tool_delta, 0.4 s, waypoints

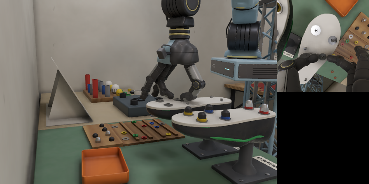R 118 147 698, 0 100 0, -75 0 66, 24, tips 0 -25 158, 30 105 171, 0 22 160, -30 106 171. Camera 316, 0 18 98, 100 -1 0

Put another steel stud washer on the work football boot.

R498501486500500499501t500499500i500506496m500500500r500506496
